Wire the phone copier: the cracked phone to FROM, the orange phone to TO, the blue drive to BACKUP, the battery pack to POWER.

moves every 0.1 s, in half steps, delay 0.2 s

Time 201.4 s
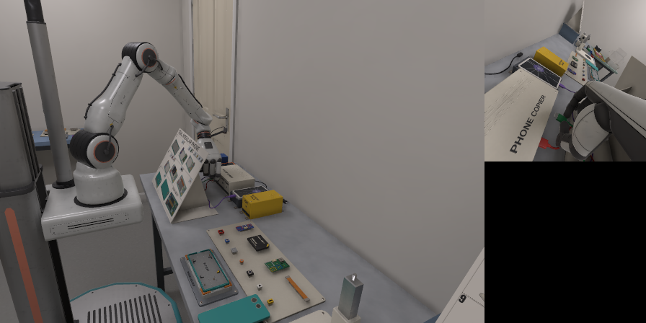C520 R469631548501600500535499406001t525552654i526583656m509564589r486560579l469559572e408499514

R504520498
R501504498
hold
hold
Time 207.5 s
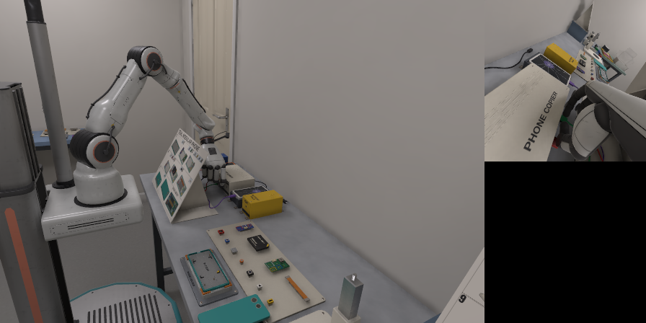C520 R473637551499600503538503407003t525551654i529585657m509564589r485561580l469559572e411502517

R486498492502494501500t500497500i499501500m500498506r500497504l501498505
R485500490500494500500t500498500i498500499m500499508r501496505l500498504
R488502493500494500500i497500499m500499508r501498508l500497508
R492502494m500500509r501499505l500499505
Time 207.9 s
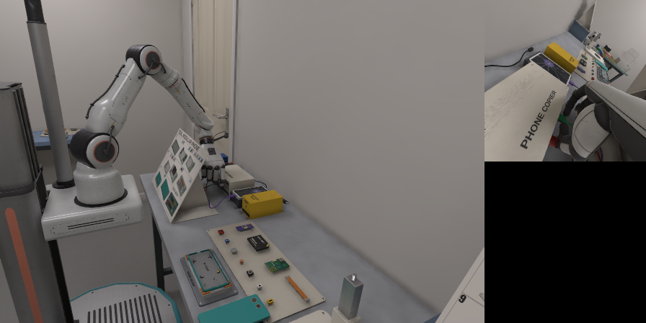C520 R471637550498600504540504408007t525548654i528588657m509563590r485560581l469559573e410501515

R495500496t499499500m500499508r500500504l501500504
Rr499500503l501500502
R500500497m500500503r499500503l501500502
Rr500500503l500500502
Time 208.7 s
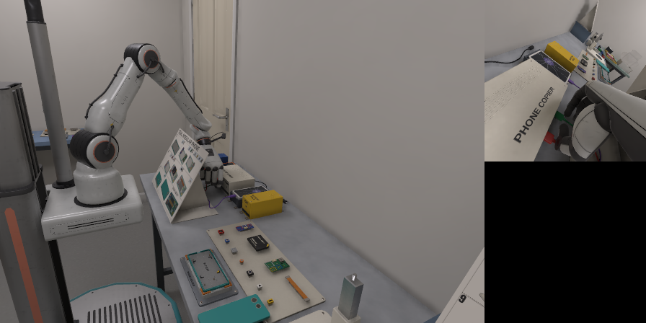C520 R470638549498600504542504409008t524546654i526588656m509562605r486557592l469556583e409500515

Ri500495500
Rt500502500i500496500
Rt500502500i500495500
Rt500503500i500495500
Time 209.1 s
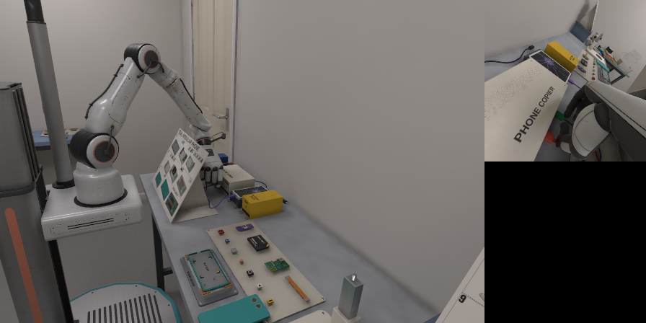C520 R469638549498600503542504409001t524550654i525584656m509562605r486557594l470555585e409500515

R501498498500502500500t500503500i501495500
R503498500t500504500i500500499
R504498501500504500500i500501499
R506498502500504500500t501504500i500501500
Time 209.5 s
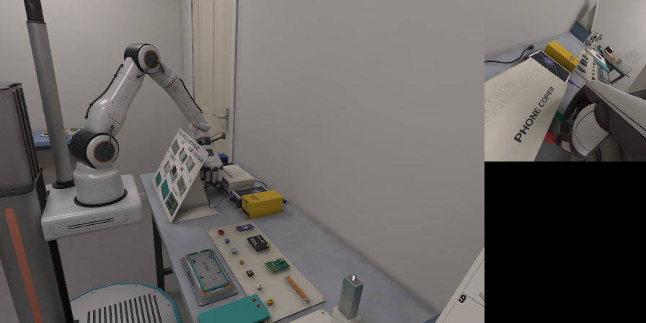C520 R469638549498600503542504409000t524553654i526579657m509562605r486557594l470555585e410500515

R506498502500504500500t501499500
R506498502500504500500t502505497i501493497m500500498r500500498l500500498
R508498503500504500500t503512493i503486492m500499495r500500496l501500496
R509498505500504500500t504517490i504482489r500500496
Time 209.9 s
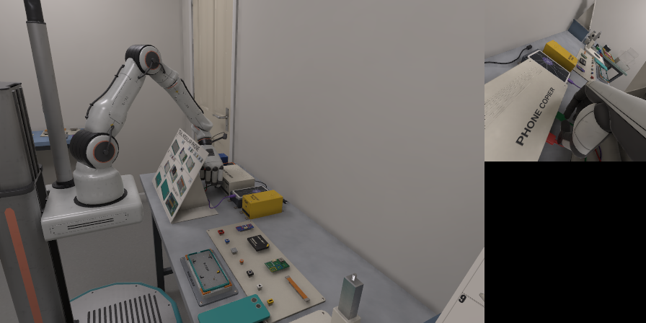C520 R470638549498600503539504408000t523555655i526581657m509562606r486557594l470555585e410501516

R512498507t504516492m500500495r500500496l501501496
R514498508i503484491m500500495r500500496l501501496
R515496507503500500500r500501496
R517496508m500500496r500501496l500501497
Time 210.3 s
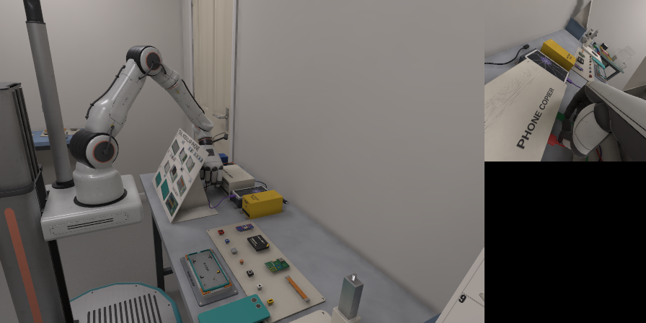C520 R470639549498600503536503407000t523558652i526579655m509561600r486557589l470556580e411502517

R517496508i503483491m500500496r500501496l500501497
R518496509
Rm500501496r499501497l500501497
hold
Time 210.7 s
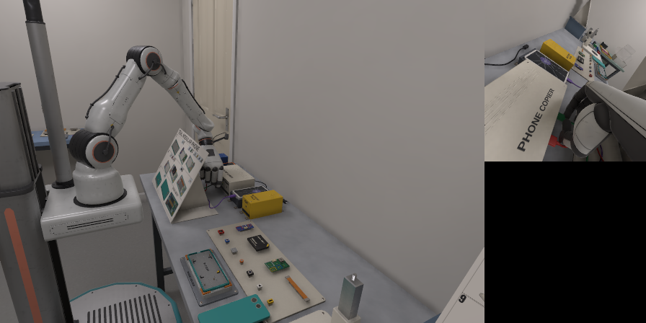C520 R471639549499600503535504406000t523559652i529579656m509562594r486558584l470557576e411502517

R520496516500494500500t501515492m500501497r499502498l500501498
Rm500502498r500502498l500501499
hold
R518494516500492500500
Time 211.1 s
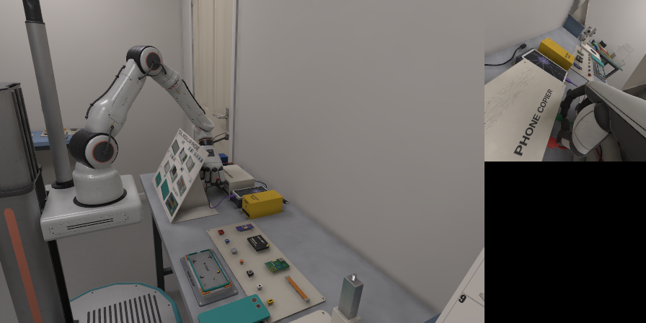C520 R470639548498600503533504406000t526558653i535578657m509563590r486559581l469559573e412502516

R515494517500490500500
R512494517500488500500
R512494517500488500500
R512494517502488501500
hold
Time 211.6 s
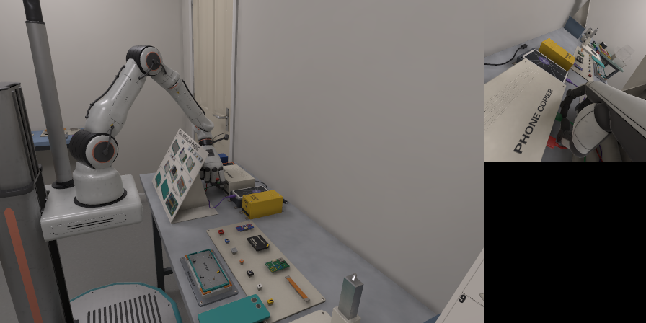C520 R470639548498600503535503406000t526558653i536579657m509564589r486560580l469559572e411502516

hold
R512496517
hold
hold
R508496509t501513494i494485491m500499501r499501500l500500501
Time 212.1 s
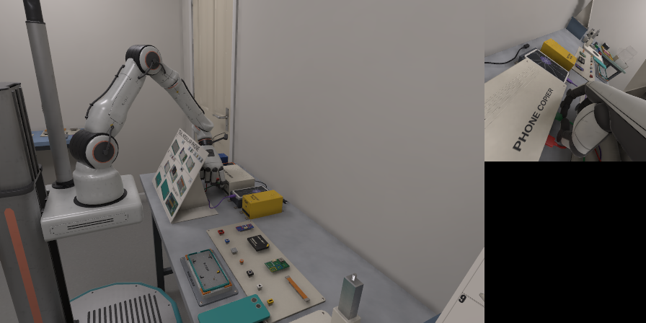C520 R470639548498600504537504407000t526558653i536579657m509564589r486560580l469559572e411501516

R503498502t500502498i492495495m500498507r500498503l501499502
R502498501t498490501i491506498m499501510r500498507l501498506
R497498500t499485502i495511500m499499513r500497512l501497507
Rt500485503i497512502m500499510
R497496495t500493501i499506501r500500506
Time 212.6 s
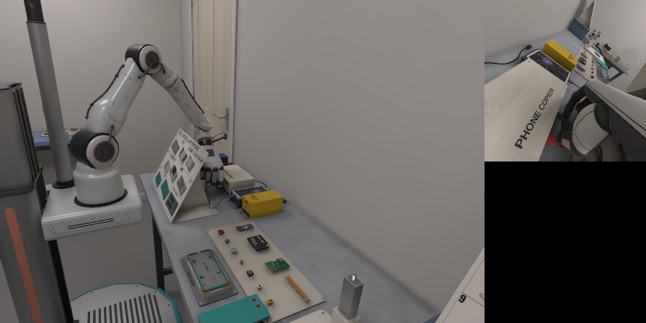C520 R470639549498600504539504408000t525556652i527579655m509563595r486558583l469558575e410501515

R491482493498500499500m500500502l500500502
R485466493498500496500t500501500l501500502
R483460492497500495500r500500501l501500502
R485468493495502496500l501500502
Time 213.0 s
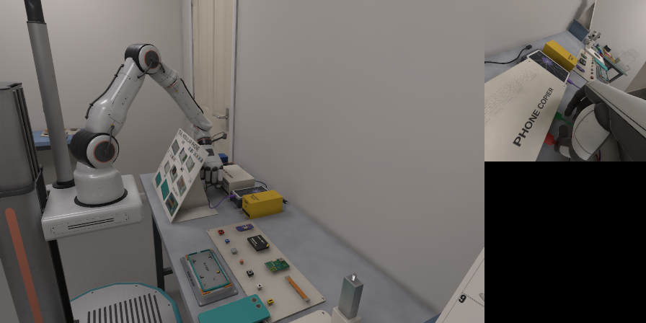C520 R469637548498600503539504408012t525543654i525590656m509562605r486557593l469556581e409500515

R491482495l500500502
hold
Rl500499501
hold
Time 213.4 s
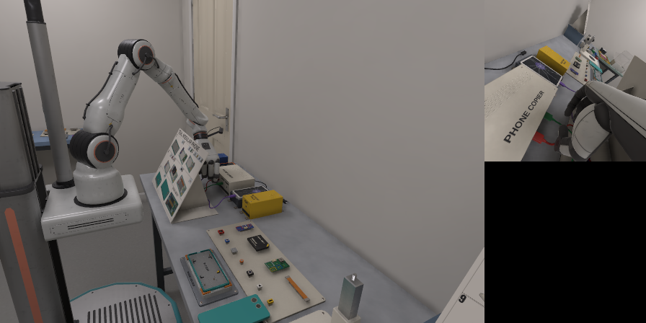C520 R467631547501600501539500408011t525544655i525590656m509562605r486557594l470556583e406497512

R504496498501498498500t500503500i500497500
R524484501502492497500t500505500i500495500
R548470504504486498500
R571464507504480498500t500503498i500496498m500500499r500500499
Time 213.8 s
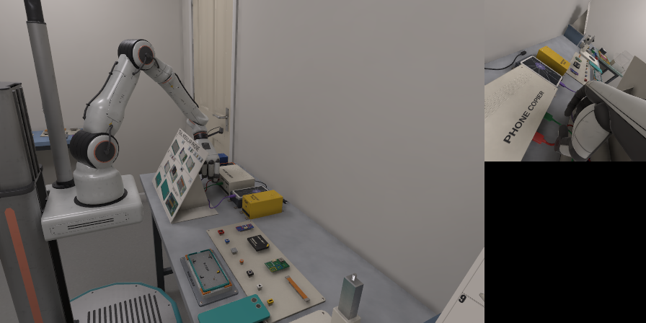C520 R467631547501600501539500408010t525544655i525589656m509562605r486557594l469555584e406497512

R587466512504476495500t500499500i500498500m500500501r500500499
R596474517504476495500t500501499i500497499m500500499
R598484518502478494500t501508497i502491496m500500496r500500496l501501497
R600492522499478494500t500501500i500498500m499500500r500500501l501500500
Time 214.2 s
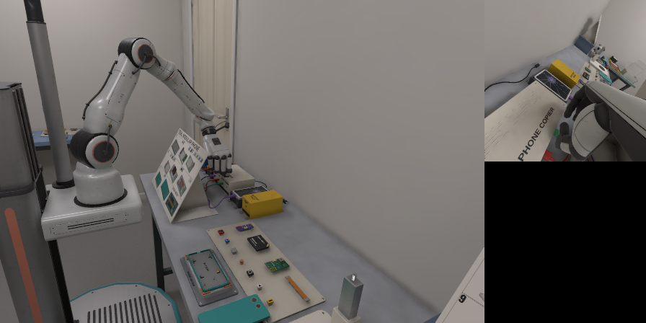C520 R481624550503600504552502415003t525549654i525585656m509562605r486557593l469555584e408496509

R600498525499478494500i499503502m500500502
R598506524497478495500t499496502l500500502
R597514522497480495500
R590526522497480495500
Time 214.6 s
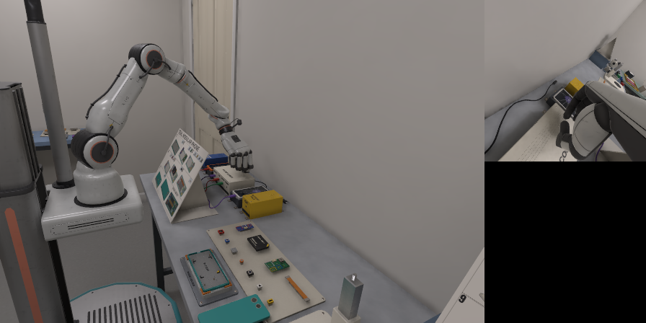C520 R503622555504600505566501425000t525551653i526582656m509561604r486557593l470555584e416501511

R579536519497480495500
R562538515497484495500
R544532509497490495500
R519518505498494496500
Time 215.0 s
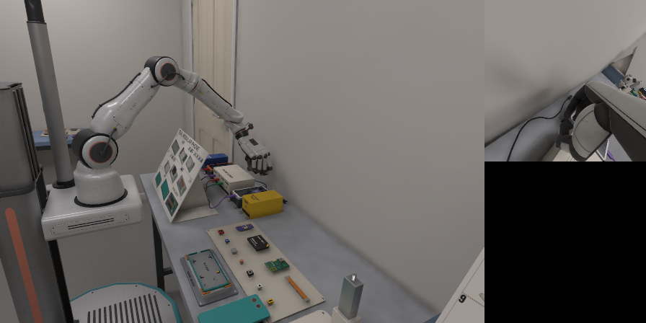C520 R523628560504600501577497436003t524549654i525584657m509562605r486557594l470555585e427512516

hold
R498498499
hold
hold
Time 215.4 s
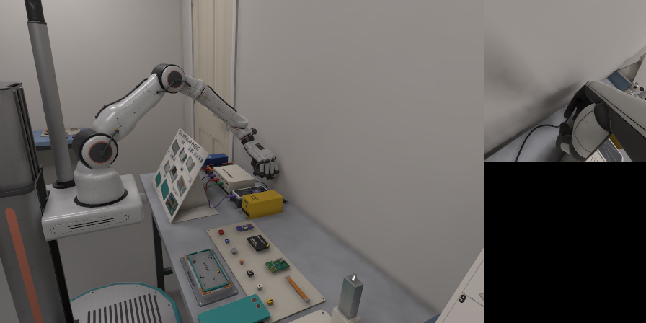C520 R529632561506600499580495440003t524549654i525584657m509562605r486557594l470555585e430516518

hold
R502518504
R505536507501502498500
R506540505
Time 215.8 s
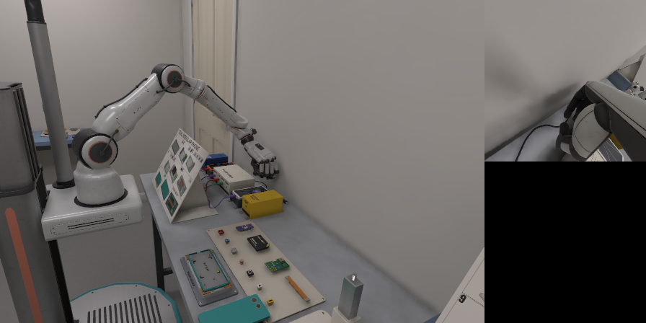C520 R530633562506600500580495440003t524549654i525584657m509562605r486557594l470555585e430516518

R503530502
R500526500502500501500
R498526499
R501528498
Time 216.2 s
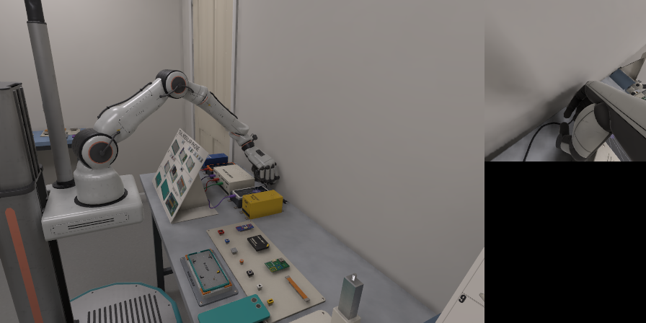C520 R531641563507600500579495439003t524549654i525584657m509562605r486557594l470555585e433521521

R501524498
R500514497
hold
hold
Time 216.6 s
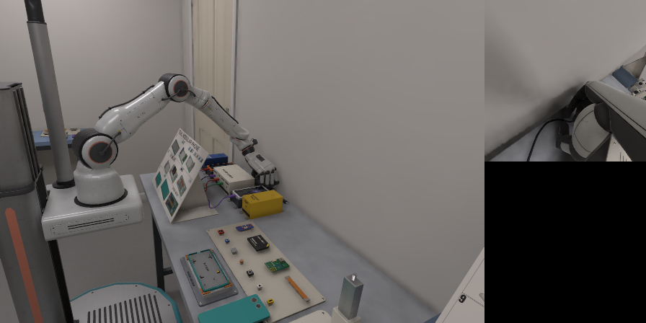C520 R531646563506600500579495439003t524549654i525584657m509562605r486557594l470555585e435525522

Rt500506500i501495500
hold
Ri500495500
Rt500503500i500495500
Ri500495500
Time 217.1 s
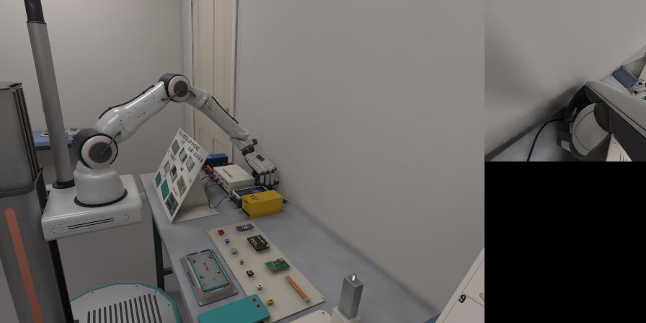C520 R531646563506600500579495439000t524554654i526580657m509562605r486557594l470555585e435525522

Rt500503500
Rt500503500i500496500
Rt500504500i500496500
Rt500504500i501496500
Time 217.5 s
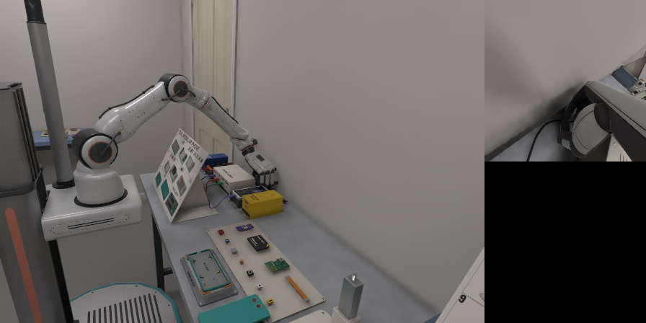C520 R531646563506600500579495439000t524556654i526576656m509561605r486557594l470555585e435525523

Rt500500499i500499500
Rt501503498i501496498m500500499r500500498l500500499
Rt501506497i501493497m500500496r500500496l501500496
Rt501508496i502492496m500500495r500500496l501501496
Ri501492496m500500495r500500496l501501496
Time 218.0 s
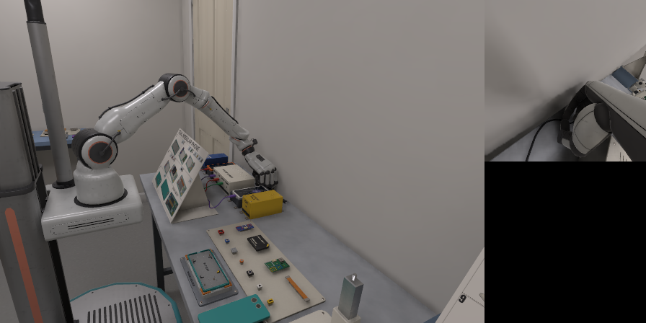C520 R531646563506600500579495439000t525557655i527575657m509562605r486557594l470555584e435525522

Rm500500495r500500496l501501496
Rm500500496r500500496
Rm500500496r500501496l500501497
Rm500500496r500501496l500501497
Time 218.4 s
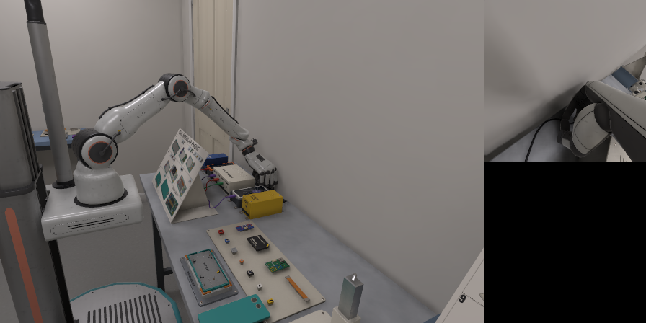C520 R531646563506600500579495439000t525557655i527575657m509562599r486557589l470556580e435525522

R497498498m500500496r500501496l500501497
R496486499m500500496r499501496l500501497
R496466499m500501497r499501497
R497446498t500506497i501494497m500501497r499502498l500501498
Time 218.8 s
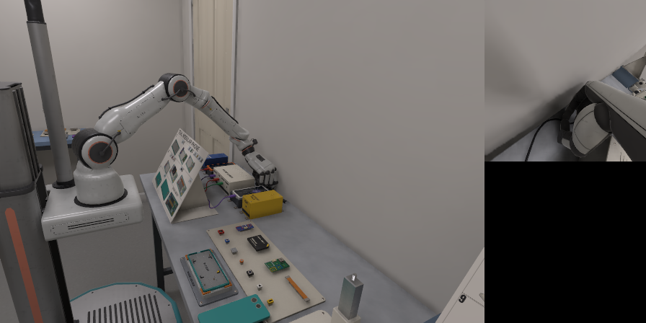C520 R531646563506600500579495439000t525557655i526575657m510562593r486558583l470558575e435525522

R497434498501500498500t500505498i501496498m500502498
R494426498504498498500m500501499r500502499
R490420497507496498500i501495497
R490418497508494496500
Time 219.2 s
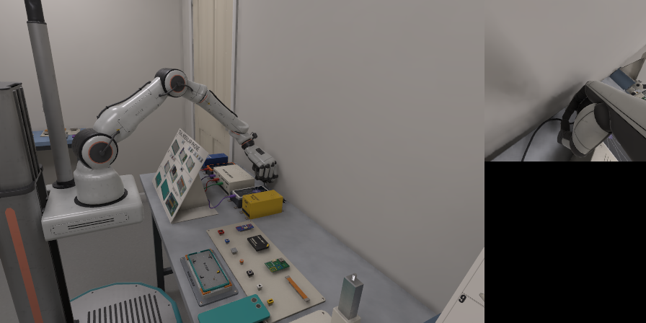C520 R531636563507600501579495439000t524557655i526575657m510563589r486560580l469559572e432519520

R487416500511492496500t501506497i501494497
R483412505512488497500t501507496i501493496
R481410511512484497500
R478410518515480497500t501508496i502492496
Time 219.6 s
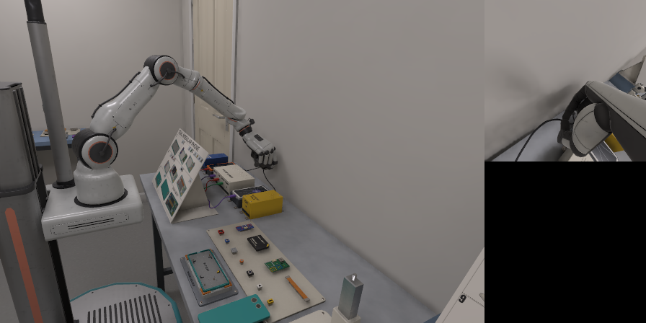C520 R528619564510599508582496443000t524557655i526575657m510564589r486561580l469559572e424508513

R476408524517476495500
R476408527517474495500
R478410528515476497500
R479412527515478497500
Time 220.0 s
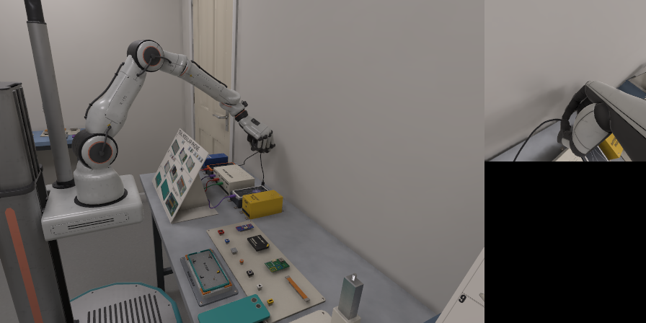C520 R524599569511597520589499455000t525557655i527575657m510564589r486561580l469559572e414497504

R479412530515478497500
R478412531515480497500
R479414534514480498500
R479416534514480498500
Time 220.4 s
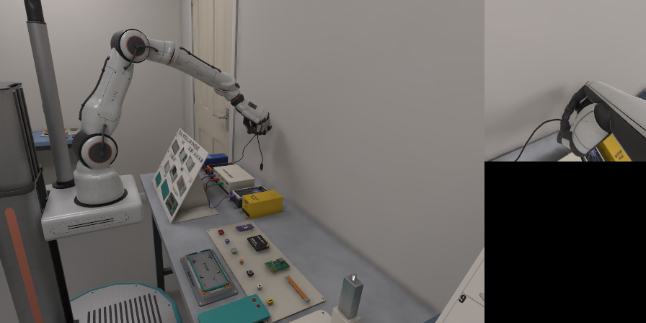C520 R519580576510594532596500472000t525557655i527575657m510564589r486561580l469559572e405490496

R480418532511482499500
R480422532510482500500
R479424537510482500500
R479426537510484500500
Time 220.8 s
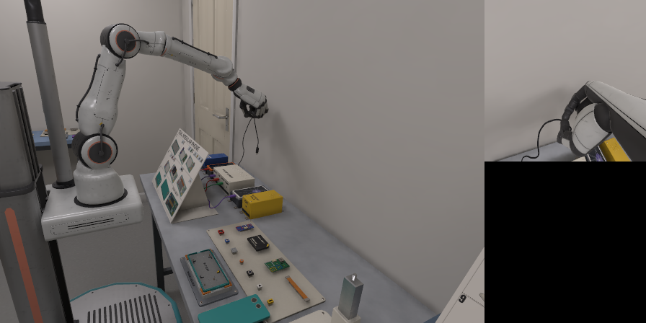C520 R514562585507591542599500485000t525557655i527575657m510564589r486561580l469559572e400488491

R484432530510484500500
R488434521507484501500
R488434509507486501500
R484430498507486501500
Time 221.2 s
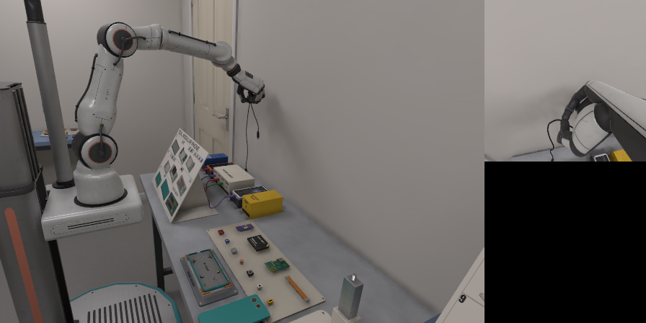C520 R510546593501588548600500498000t525557655i527575657m510564589r486561580l469559572e399487490

R477430487507486501500
R470432484507488501500
R468442483504488501500
R468458483504488501500
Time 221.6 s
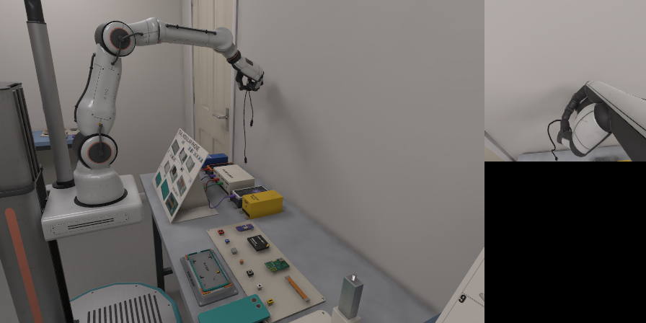C520 R506531594495585552600500509000t525557655i527575657m510564589r486561580l469559572e397486488

R472476481503490502500
R477490477503490502500
R484498472502490501500
R490500464502492501500
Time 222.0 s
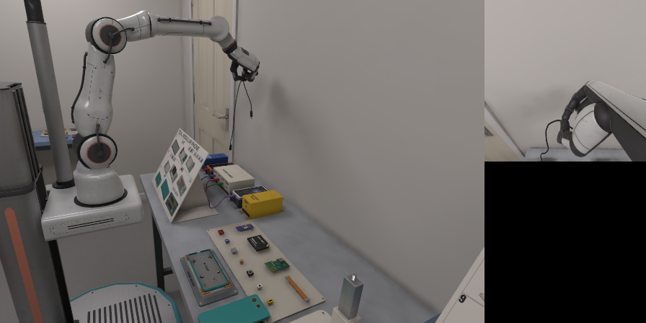C520 R499521591491584554599500517000t525557655i527575657m510564589r486561580l469559572e393485483

R493500457502494501500
R498502448502494501500
R502506443500494500500
R506508441500494500500
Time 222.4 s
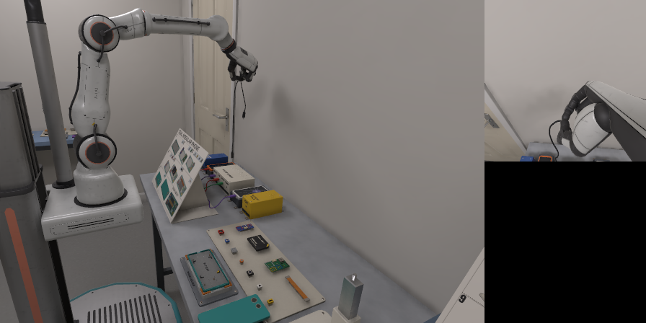C520 R496522584487583554597500523000t525557655i527575657m510564589r486561580l469559572e389484479

R503508454
R501502476499498502500
hold
hold
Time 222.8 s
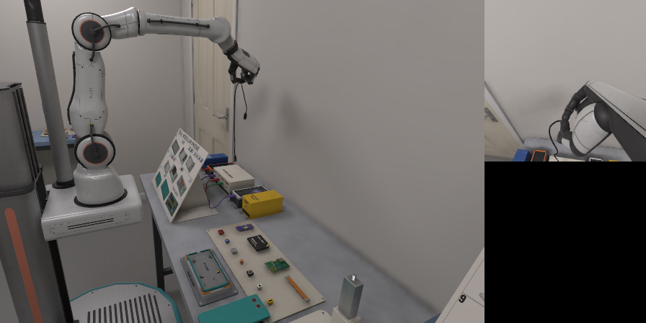C520 R497523573485582555596499527000t525557655i527575657m510564589r486561580l469559572e385483476

hold
hold
hold
hold
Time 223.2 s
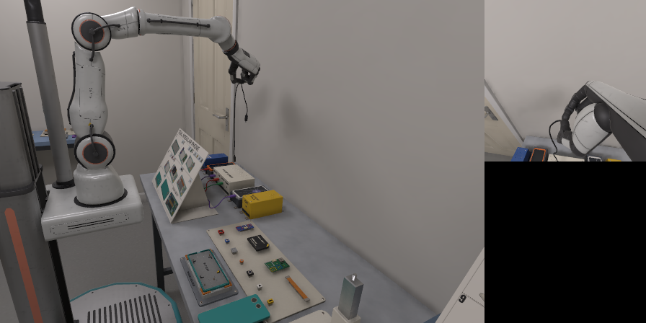C520 R497523572484583554596500527000t525557655i527575657m510564589r486561580l469559572e386483476

hold
hold
hold
hold
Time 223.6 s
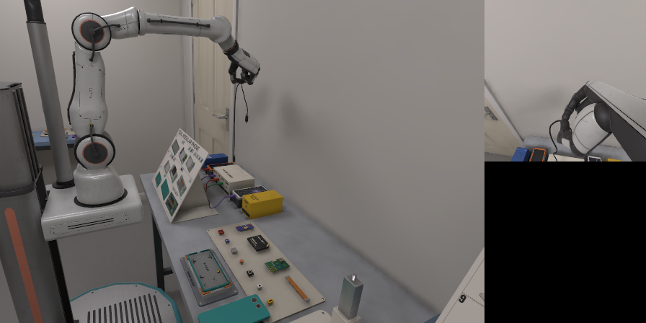C520 R497523572484583554596500527000t525557655i527575657m510564589r486561580l469559572e386483476

hold
hold
hold
hold
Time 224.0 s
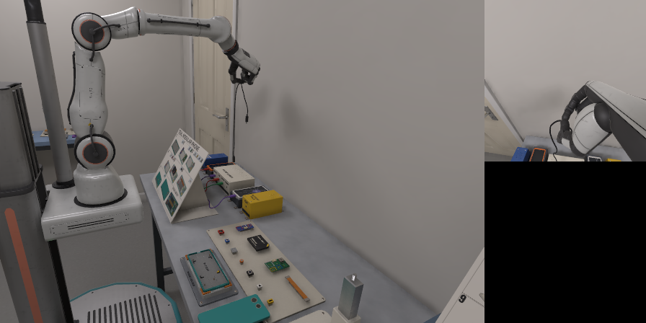C520 R497523572484583554596500527000t525557655i527575657m510564589r486561580l469559572e386483476

hold
hold
hold
hold
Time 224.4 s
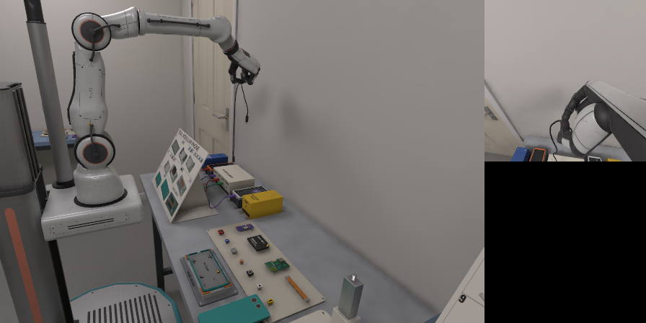C520 R497523572484583554596500527000t525557655i527575657m510564589r486561580l469559572e386483476

R492506497
R487514497
R487520497
R489522494
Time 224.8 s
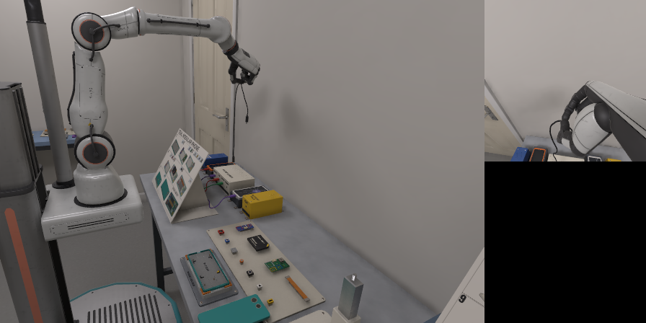C520 R497524572485583554596500527000t525557655i527575657m510564589r486561580l469559572e385483476

R492524494
R495528493498498499500
R500532484
R507534472
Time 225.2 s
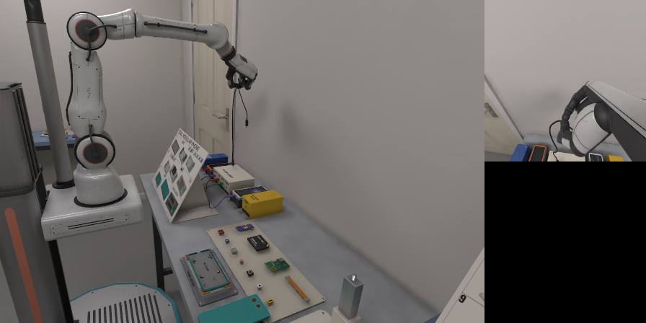C520 R495529572485583554596500527000t525557655i527575657m510564589r486561580l469559572e383483475

R513538457500498500500
R520542445498496499500
R525544439497496500500
R526546437497496500500
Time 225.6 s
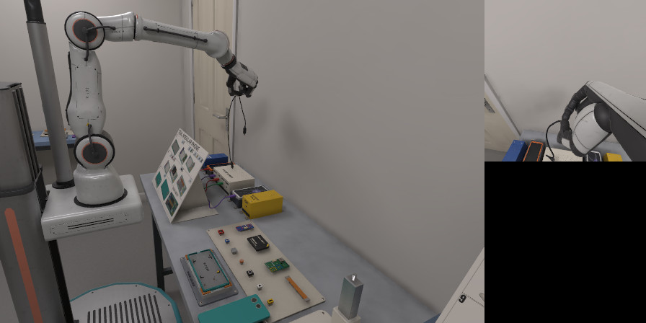C520 R496537566484583553596500529000t525557655i527575657m510564589r486561580l469559572e383483474

R528550435497496500500
R530552432497496500500
R534554430497496500500
R538558426496496499500
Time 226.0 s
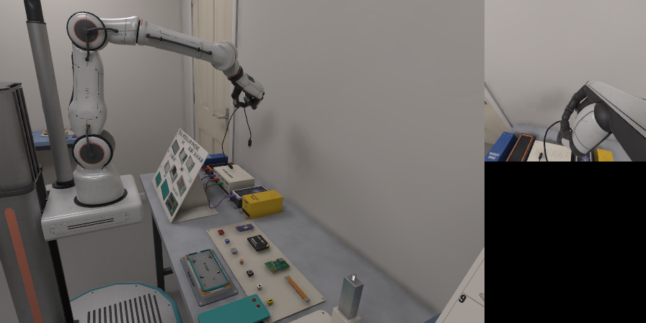C520 R502548553483584551595500532000t525557655i527575657m510564589r486561580l469559572e386483474

R538560426497496498500
R537558427498496499500
R535560429496494499500
R533560435496494499500
